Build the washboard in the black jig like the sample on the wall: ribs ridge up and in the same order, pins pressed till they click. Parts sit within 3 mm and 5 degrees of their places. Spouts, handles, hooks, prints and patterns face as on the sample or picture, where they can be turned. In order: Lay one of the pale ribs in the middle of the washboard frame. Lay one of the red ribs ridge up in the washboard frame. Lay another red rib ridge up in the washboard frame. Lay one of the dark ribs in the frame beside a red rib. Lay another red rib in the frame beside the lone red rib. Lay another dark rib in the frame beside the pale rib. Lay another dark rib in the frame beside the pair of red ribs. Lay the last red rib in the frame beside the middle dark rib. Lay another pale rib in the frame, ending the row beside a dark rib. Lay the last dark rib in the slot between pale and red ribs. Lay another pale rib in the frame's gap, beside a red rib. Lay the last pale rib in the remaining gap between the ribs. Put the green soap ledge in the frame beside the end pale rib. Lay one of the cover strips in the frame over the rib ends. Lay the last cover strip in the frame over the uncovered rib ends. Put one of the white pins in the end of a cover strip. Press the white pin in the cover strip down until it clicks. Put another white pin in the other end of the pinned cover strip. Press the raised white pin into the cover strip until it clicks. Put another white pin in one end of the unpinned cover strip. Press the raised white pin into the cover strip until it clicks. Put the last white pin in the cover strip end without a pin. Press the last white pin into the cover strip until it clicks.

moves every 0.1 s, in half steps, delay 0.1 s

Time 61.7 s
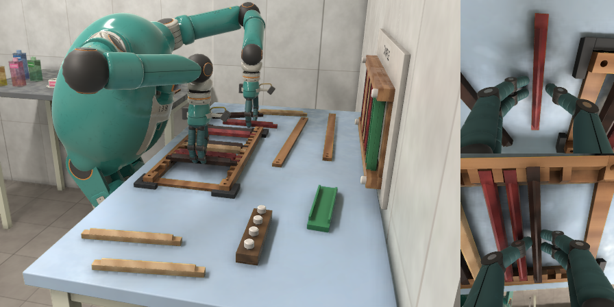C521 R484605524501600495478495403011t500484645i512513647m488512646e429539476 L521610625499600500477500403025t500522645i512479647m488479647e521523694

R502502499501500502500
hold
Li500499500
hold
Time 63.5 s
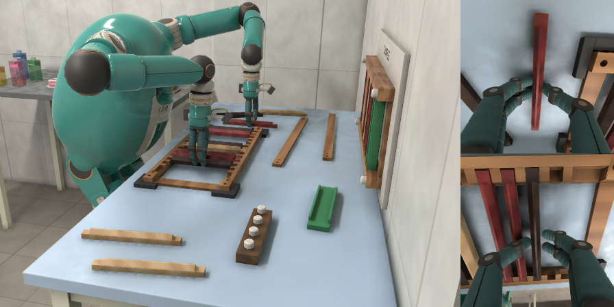C521 R484605524499600496478496403017t500481645i512516647m488515647e430540476 L521610625499600500476500403011t500515645i512486646m488486646e521522695

R496464491t500502501i500501500m500502500 L495460493
R488468462t500503500 L488452476e497470482
R479478432500498500500 L480452458e502468462
R472488412502496499500 L473466441
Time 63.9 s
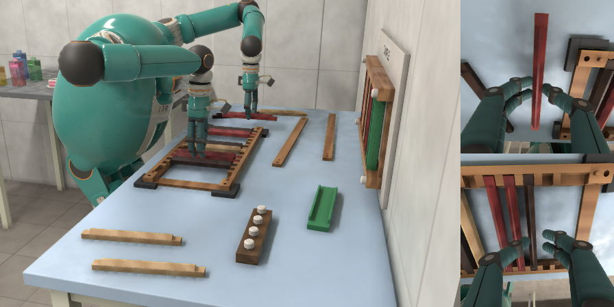C521 R483598520499600495478495403018t500481646i512517647m488516647e426534476 L520602623499600500476499403011t500515645i512486646m488486646e520518694

R470496401 L469482431
R470496399500498500500 L469492429499500498500
R470498399501496502500 L468498430
R470500399502496499500 L468500430499500498500
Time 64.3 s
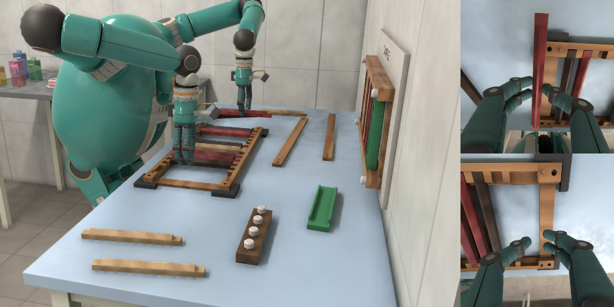C521 R476597499499600496480496402018t500482646i512517647m488517647e408516480 L514597608500600500476500403011t500515645i512486646m488486646e522515680

R469500397502496499500e468466520 L467500428
R469500397 L467500428499500498500
R470500399500496500500 L469500429e490494419
R469500400500496500500 L469500429499500498500e487498423
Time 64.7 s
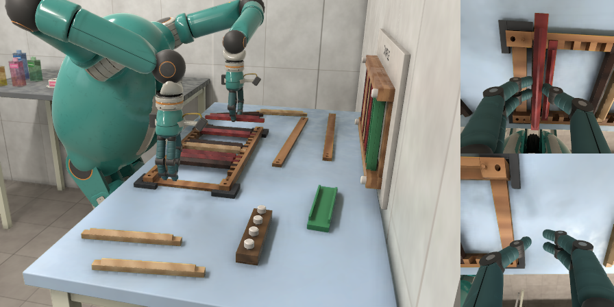C521 R469596477499600498483498402018t500482646i512517647m488517647e401508484 L506597593501600499477500403011t500515645i512486646m488486646e523516663

R469500400 L468500430e485502427
R470500399500496500500 L468506430499500498500
R471502400 L470510433
R472506408500496500500 L476514446499500498500
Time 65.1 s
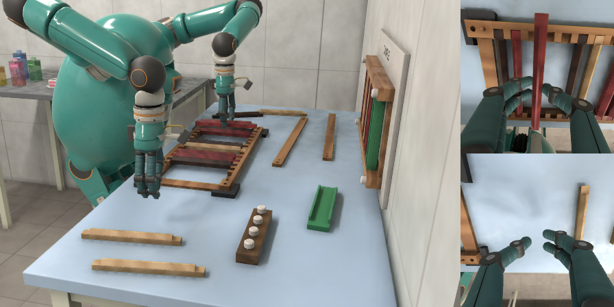C521 R462596454499600499485499401018t500482646i512517647m488517647e400508484 L499597577502600499477500403011t500515645i512486646m488486646e519516646

R474510421 L484520463
R482514439500498500500 L491520480
R488518459 L495518493
R494518477 L500512500
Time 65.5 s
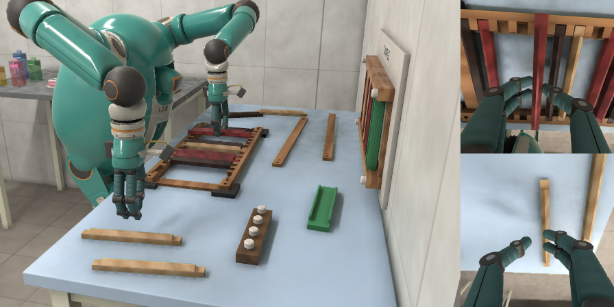C521 R456598437499600500487499401018t500482646i512517647m488517647e403513482 L495601568503600499477500403011t500515645i512486646m488486646e516519636

R499516491
R499512498 L500502500
R500506500
hold
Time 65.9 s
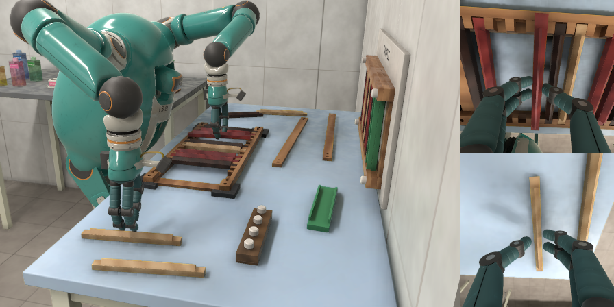C521 R455602434499600499487499401018t500482646i512517647m488517647e405515481 L495603568503600499477499403011t500515645i512486646m488486646e516520636

hold
hold
R497514500t500496500i500504500m500504500 L500506500504500499500
R497530500 L502510499508500497500
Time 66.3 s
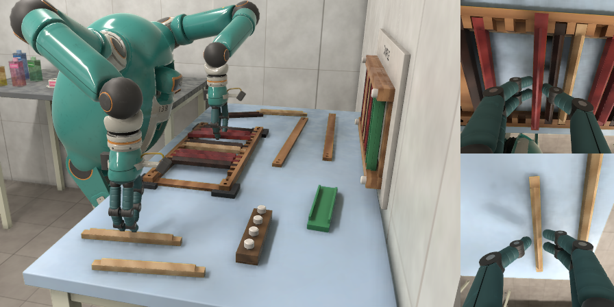C521 R456602434499600499487499401018t500482646i512517647m488517647e405515481 L495603568503600499477500403011t500515645i512486646m488486646e516520636

R499534498 L499510498
R499526498 L497506500
R500516500 L497504502
R501510502 L497504502
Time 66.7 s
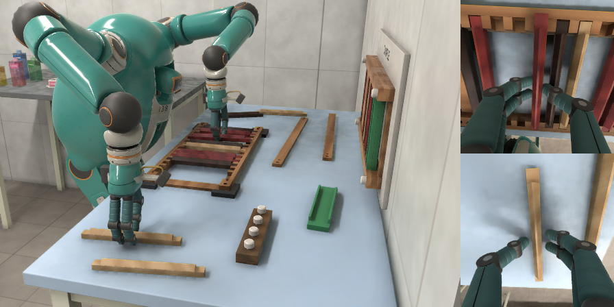C521 R455609434499600499487499401026t500478646i512521647m488521647e406517480 L495605568504600502477503403011t500515645i512486646m488486646e515521634

R500506500 L498506501501500502500
L499508498502500506500
L502506499
hold
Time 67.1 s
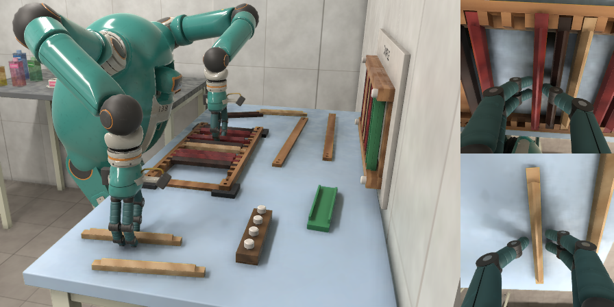C521 R455609434499600499487499401026t500478646i512521647m488521647e406518479 L494606568502600503477503403011t500515645i512486646m488486646e516522634

Ri500501500 L500500500501500502500
hold
hold
Rt500504500i500495500m500495500 Lt500493498i500506498m500506498
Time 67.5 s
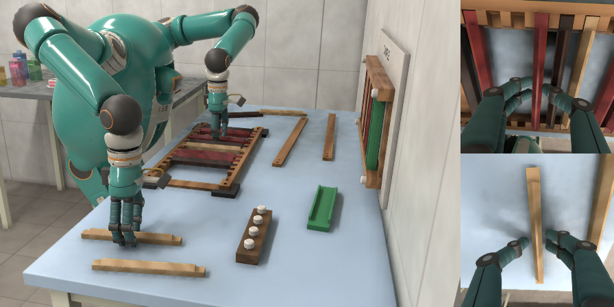C521 R455609434499600499487499401026t500478646i512521647m488521647e406518479 L495606568501600503477504403011t500515645i512486646m488486646e516523634

Rt500505500 Lt500498499i500502499m500502499
Rt500505500i500494500m500495500 Lt500501500i500499500m500499500
Rt500505500i500494500m500494500 Lt500502500i500498500m500498500
Rt500505500i500494500m500495500 Lt500501500
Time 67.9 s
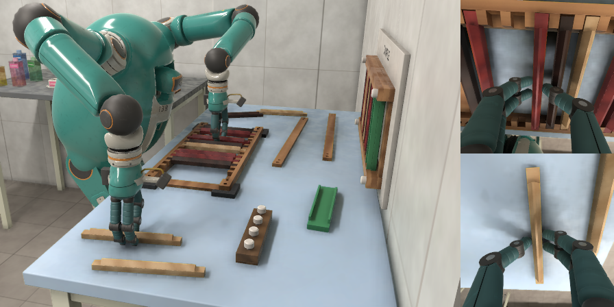C521 R455609434499600499487499401016t500482646i512516647m488516647e406518479 L495606568501600503476504403013t500516645i512485647m488485647e516523634

Rt500505500i500494500m500494500
Rt500503499i500498499m500498499 Lt500501500
Rt500507497i500495498m500495498
Rt500511495i500492496m500493496
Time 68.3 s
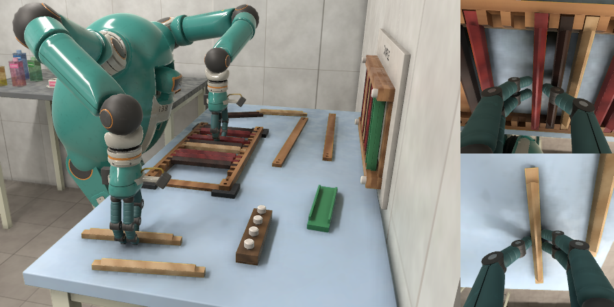C521 R455609434499600499487499401013t500484646i512513647m488514647e406518479 L494606568501600503477503403014t500516645i512484646m488484646e516523634

Rt500512495m500492496
Ri500491496m500491496
R500494500m500491497 L502494499t500502500
R500486500i500491497 L502484499
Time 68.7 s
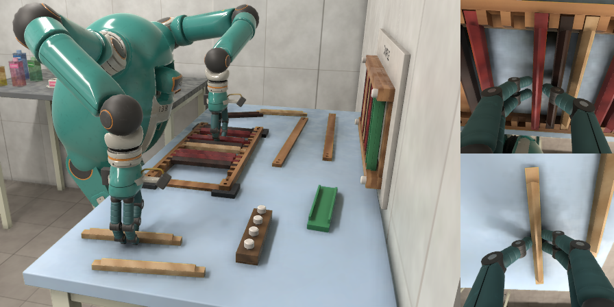C521 R455609434499600499487499401011t500485645i512513647m488513646e406518479 L495606568501600503476504403015t500516645i512484646m488484646e516523634

R500470500 L501472502
R503458508 L500464510i500499500m500499500
R509452530 L505464538500496500500t500500501
R516454555500502500500 L513472567500490500500
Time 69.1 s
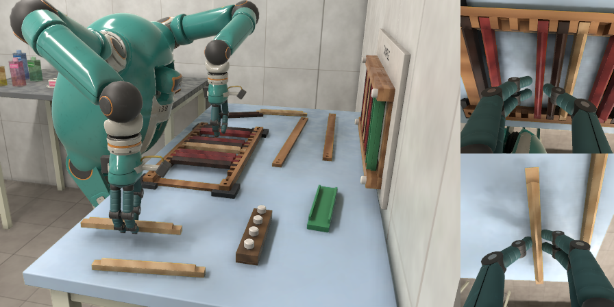C521 R456602435499600499487499401011t500485645i512513647m488513647e405515480 L495600570501600503477503403017t500518645i512484646m488484646e516520635

R525468578 L518484585498488501500
R529484590502504499500 L518494592498486501500e519478589
R530494594502504499500 L517498593500486500500
R530498594502504499500e490492507 L517498591500488500500
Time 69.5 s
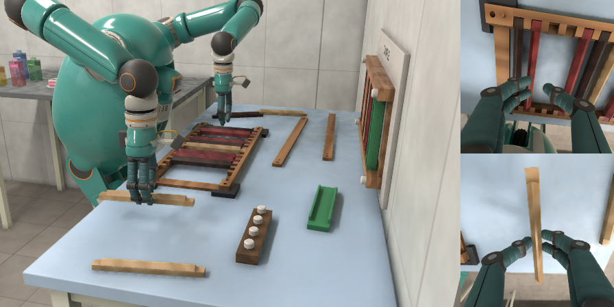C521 R461596452500600499485499401011t500485645i512513647m488513647e401508484 L499596589500600502486502401017t500518646i512483646m488483646e520514652

R528502595502504499500 L518502592501488502500
R530500594500504497500 L518500592500486500500
R530498594 L517500593500486500500e493494601
R530500594502504499500 L517502593500488500500e485496601
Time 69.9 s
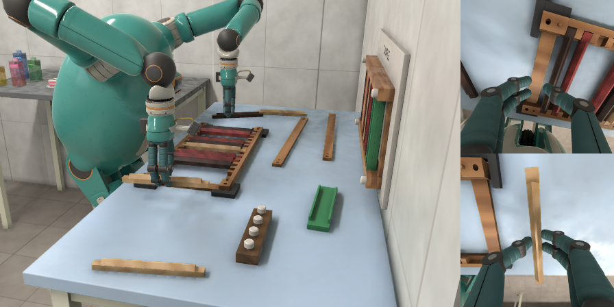C521 R468596473501600499482499402011t500485645i512513647m488513647e400507485 L503596609500600501496501400017t500518646i512483646m488483646e522513673

R531500593 L518500592500488500500e477496599
R530502594500504500500 L518500592501486502500e470500600
R530500594499504498500 L518500592501486502500e464502601
R530500594500504497500 L518502592500488500500e454502598
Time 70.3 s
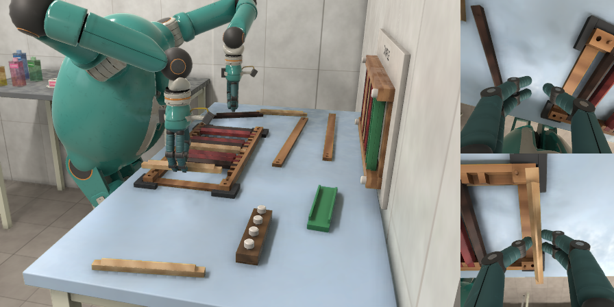C521 R475597494502600498480499402011t500485645i512513647m488513647e404511482 L507596630499600501506501400017t500518646i512483646m488483646e517512696

R528504588502504499500 L516506589500488500500
R525508578 L515510580500488500500
R520516559502502499500 L511518561500492500500
R513518542502502499500 L509522540500494500500
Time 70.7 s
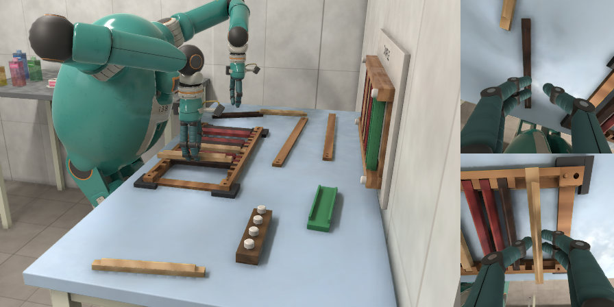C521 R481598512503600499478499403011t500485645i512513647m488513647e414523477 L510598648499600500515500401017t500518646i512483646m488483646e506514717

R506518523 L505520521
R503518508 L501516509
R501512502 L501510502
R500506500 L500506500
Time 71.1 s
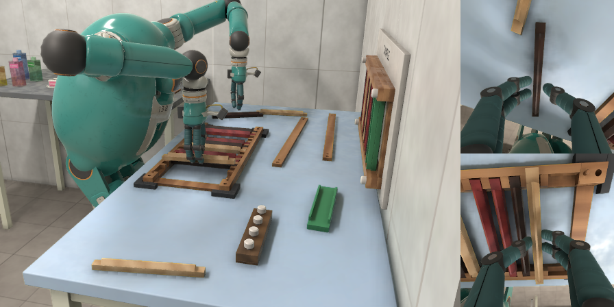C521 R482602517504600499477500403011t500485645i512513647m488513647e420530476 L511602653499600500517500401017t500518646i512483646m488483646e503517722

hold
hold
hold
R502506499496502501500 L499514498t500504500i500496500m500496500
R502510499494504499500 L499530498
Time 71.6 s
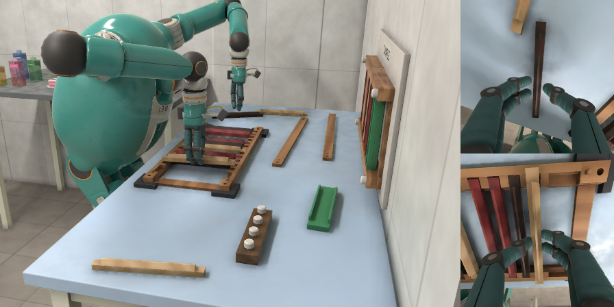C521 R482602517504600499477500403011t500485645i512513647m488513647e420530476 L511603653499600500517500401017t500518646i512483646m488483646e504517722

R500510500497502500500 L500532500
R497506500 L501524502
R496504501 L500518500
R496504501498500501500 L500512500
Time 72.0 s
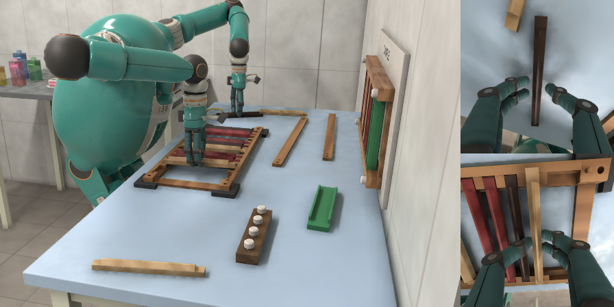C521 R482604517504600497475498403011t500485645i512513647m488513647e421532475 L511609652499600500517500401025t500522646i512480646m488480646e506520721

R497506500500500503500 Le502496496
R500508500501500504500
R502506499501500504500
Lt500501500
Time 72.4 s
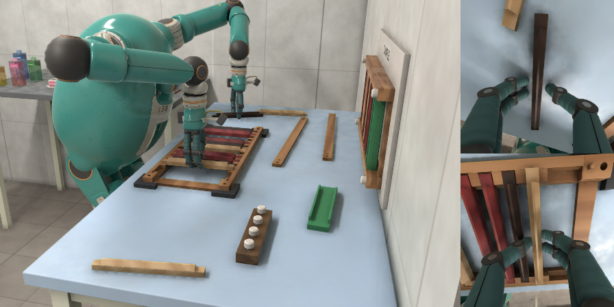C521 R482605517502600496475497403011t500485645i512513647m488513647e422533475 L511610652499600500517500401025t500522645i512479646m488479646e506520720

R500500500501500502500
R500500500
hold
hold
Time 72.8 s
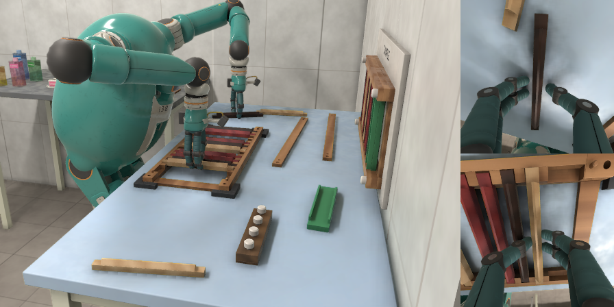C521 R482606517500600497475497403011t500485645i512513647m488513647e422534475 L511610652499600500517500401025t500522645i512479646m488479646e506520720

Rt500506498i500495498m500496498 Lt500496500i500505500m500505500
Rt500501500i500499500m500499500
Rt500498500i500502500m500501500 Lt500495500
Rt500497500i500503500m500503500 Lt500495500i500505500m500505500
Lt500495500i500505500m500505500
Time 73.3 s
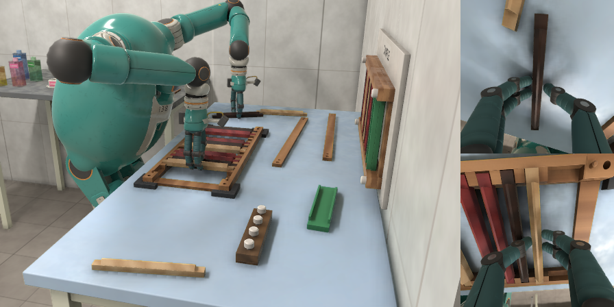C521 R482606516501600497475497403014t500484646i512515647m488515647e422534475 L511610652499600500517500401016t500518645i512484646m488484646e506520720

Rt500498500 Lt500495500i500505500m500505500
Rt500498500 L500502500t500498499i500501499m500501499
Lt500494497i500504498m500504498
Rt500497501 Lt500490496i500507497m500507497
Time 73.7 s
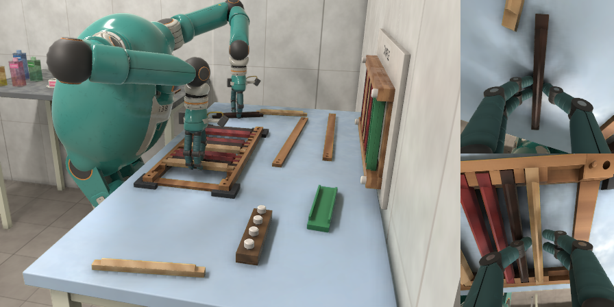C521 R482606516501600497475497403016t500483645i512516647m488517647e422534475 L511610652499600500517500401013t500516646i512486647m488486647e506520720

Rt500497501 Lt500489496i500508497m500508497
R501496502 L500498500m500508497
R501490502t500497501 L500490500i500508497
R500480500t500497501 L500478500
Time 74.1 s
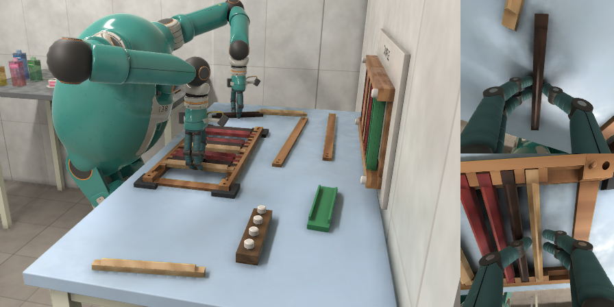C521 R482605517500600497475497403017t500482645i512516647m488517647e422534475 L511610652499600500517500401011t500515645i512486646m488486646e506520720

R498468497 L499466498
R493464476t500501500i500501500 L493456483500502500500
R485470444500498500500 L484450460500504500500
R479482422500496500500 L476458434500508500500e532470441
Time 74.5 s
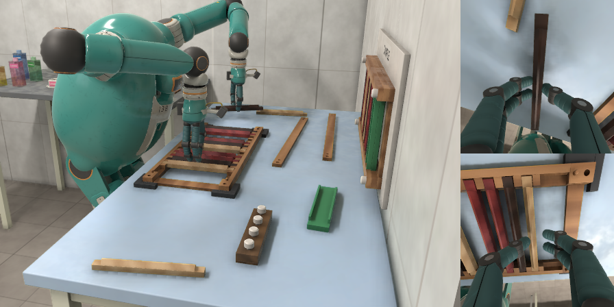C521 R481598513501600497476497403019t500481646i512517647m488517647e419529476 L510602650499600500516500401011t500515645i512486646m488486646e505517720

R476492407500496500500 L468474413502510499500
R473498399501496502500 L465488402500512497500
R473500399501496502500 L465498398499512498500
R474498401500496500500 L465500398500512500500
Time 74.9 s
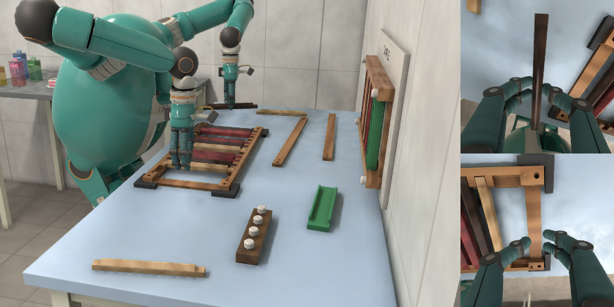C521 R475597492500600498479498402019t500481646i512517647m488517647e407515480 L503597630501600500508500400011t500515645i512486646m488486646e515512702

R473500402500496500500e476476514 L465500398500512500500e528494380
R471500400500496500500e481488508 L465500398499510498500e518494382
R473500399500494500500 L463500399499512498500e508496387
R473500402 L463500399498512501500
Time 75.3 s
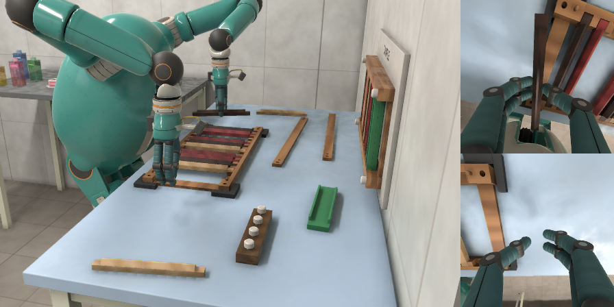C521 R469596470500600498481498402019t500481646i512517647m488517647e402509484 L495597608502600501500501400011t500515645i512486646m488486646e521511675

R473500402500496500500 L466500399497512500500
R473500402500496500500 L464500400499512498500
R473500402500496500500 L463500399499512498500
R474500401500494500500 L465498398499512498500e471510403
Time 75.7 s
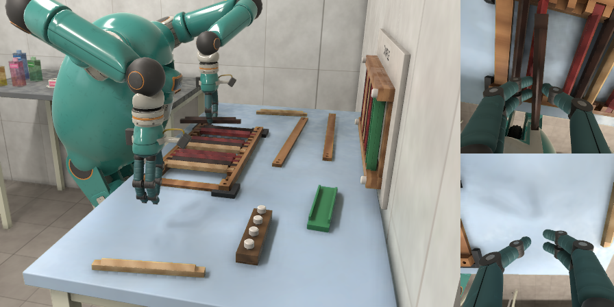C521 R462596448499600499484499401019t500481646i512517647m488517647e402510483 L487597586502600500490501400011t500515645i512486646m488486646e519513651

R473500399 L464498400499512498500e464510408
R475500405498496501500 L465500405499510498500e460510416
R478498413498496501500 L469500414498510501500e460512426
R480500426 L474500428498508501500
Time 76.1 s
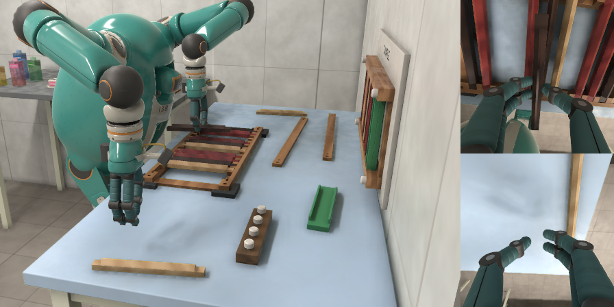C521 R457596427499600499488499401019t500481646i512517647m488517647e406517480 L479597564503600500482501402011t500515645i512486646m488486646e511515629

R484500443499498498500 L481502445499506498500
R490498461 L488500462499504498500
R494500475498498501500 L493500476
R497500485 L495500486498502501500
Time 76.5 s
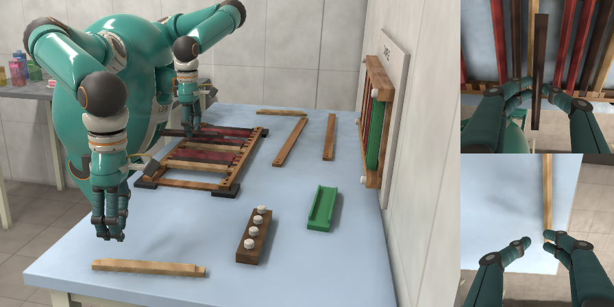C521 R453596416500600499489499401019t500481646i512517647m488517647e411524477 L475597553503600500478501402011t500515645i512486646m488486646e504518619

R497500492 L497502492
R498500497
hold
hold
B504500500
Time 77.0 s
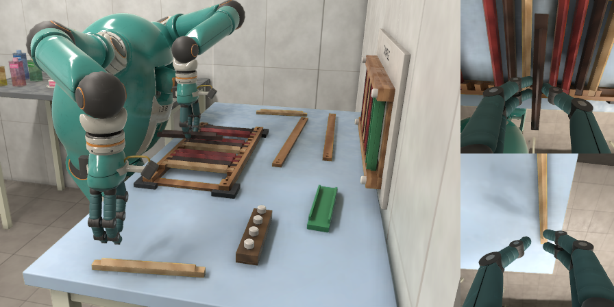C521 R453596414499600499490499401019t500481646i512517647m488517647e413526476 L474597551503600499477500403011t500515645i512486646m488486646e503519617

B517499499
B531498498
B538497498
B535497498
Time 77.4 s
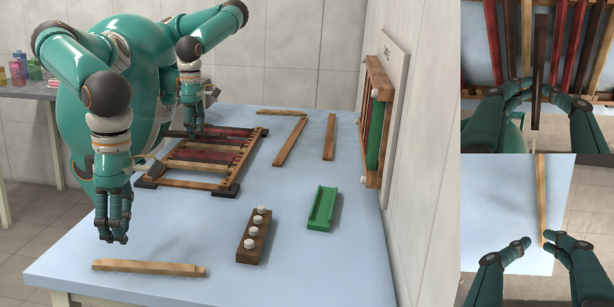C521 R458596413499600499489499401019t500481646i512517647m488517647e419526475 L480597550503600499477500403011t500515645i512486646m488486646e510519615

B522499499
hold
hold
hold
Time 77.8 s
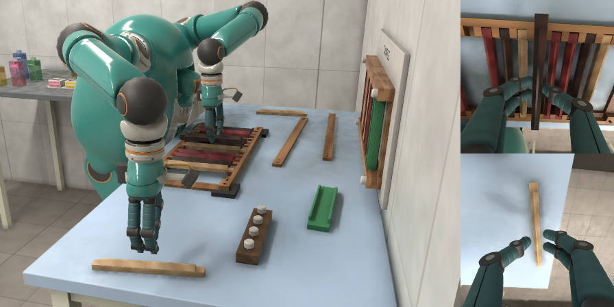C521 R469597409498600499489499401019t500481646i512517647m488517647e428526471 L491597546502600499477500403011t500515645i512486646m488486646e520519612

hold
hold
hold
hold
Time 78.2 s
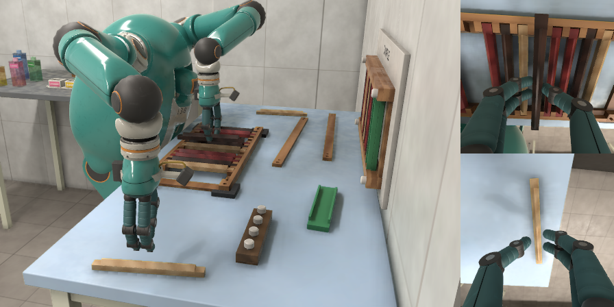C521 R468596409499600499489499401019t500481646i512517647m488517647e428526472 L490597546503600499476500403011t500515645i512486646m488486646e519519612

hold
R502500499
L502500499
R500504500t500496500i500504500m500504500 L500502500
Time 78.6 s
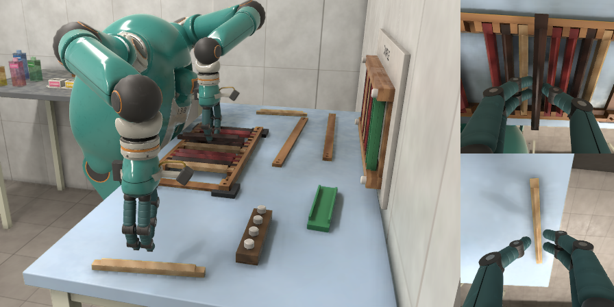C521 R467596409499600499489499401019t500481646i512517647m488517647e428526472 L490597546503600499476500403011t500515645i512486646m488486646e519519612

R500510500 L497504500
R500516497t500497500 L499510498
R502518496m500502500 L500516497
R502518499 L500520500
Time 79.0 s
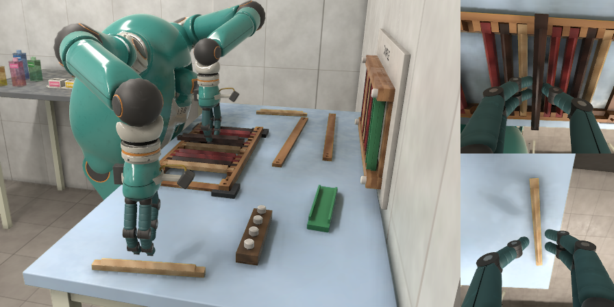C521 R468598409499600499489499401025t500478646i512521647m488520647e428527471 L490598546503600499476500403011t500515645i512486646m488486646e519519612

R500518500 L500520500
R500514500 L500514500
R500508500 L500508500
R500504500
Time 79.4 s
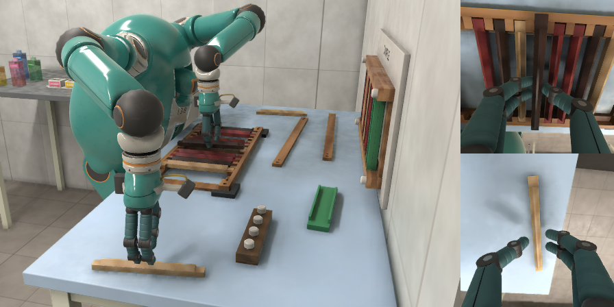C521 R468602409499600499489499401026t500478646i512521647m488521647e429529471 L490602546503600499476500403011t500515645i512486646m488486646e519522611

hold
L500500500
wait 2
R498514501502498499500 L500504500503500498500
R497528502 L501508502505500497500
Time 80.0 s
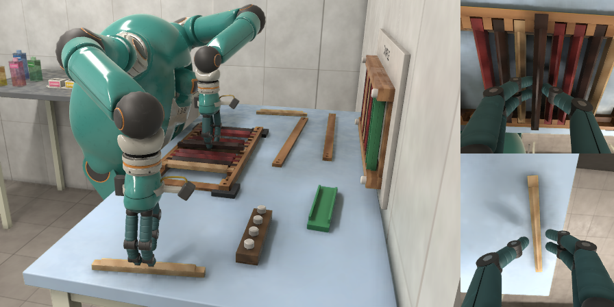C521 R468602409499600499489499401026t500478646i512521647m488521647e429529471 L490603546503600499476500403011t500515645i512486646m488486646e519522611

R497530502 L500510500
R500522500 L499506498
R500516500 L497504500
R500512500 L496502501
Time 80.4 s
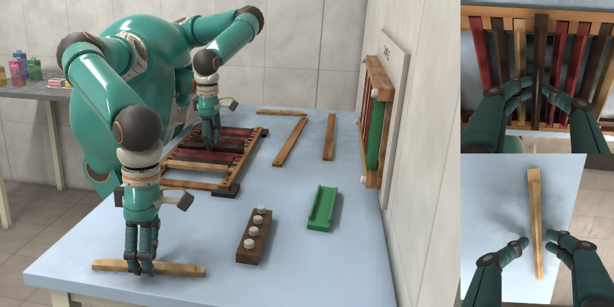C521 R467608409499600500490500400026t500478646i512521647m488521647e429531471 L490604546504600501476502403011t500515645i512486646m488486646e518523609

L497504502501500502500
L500506500501500504500
L502506499502500506500
hold
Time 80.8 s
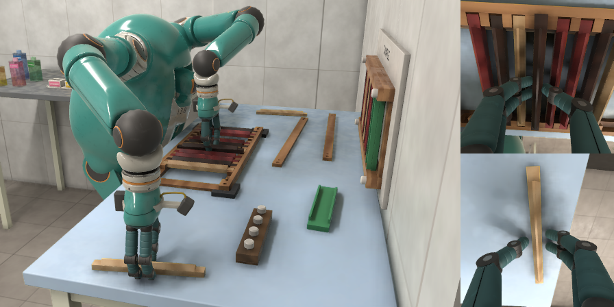C521 R467609409499600500490500400026t500478646i512521647m488521647e429532470 L489605546503600502476502403011t500515645i512486646m488486646e518524609

hold
hold
Rt500505500i500495500m500495500 Lt500493498i500507498m500507498
Ri500494500 Lt500498499i500502499m500502499
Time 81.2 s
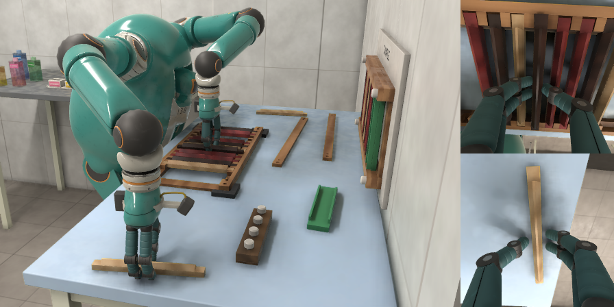C521 R467609409499600500490500400026t500478646i512521647m488521647e429532470 L489606546501600502476503403011t500515645i512486646m488486646e519524609

Rt500506500m500495500 Lt500501500i500499500m500499500
Rt500506500i500494500m500495500 Lt500502500i500497500m500497500
Rt500506500i500494500m500495500 Li500498500m500498500
Rt500501500i500497500m500494500
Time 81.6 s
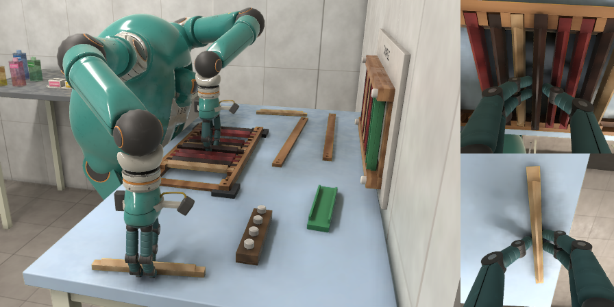C521 R467609409499600500490500400014t500484646i512515647m488515647e429532470 L489606546501600502476503403014t500516645i512484647m488485646e519524609

Rt500504498i500497498m500497498 Lt500501500
Rt500508496i500494497m500495497 L500502500
Rt500513494i500492496m500493496 Lm500499500
Rt500512495 Lt500502500
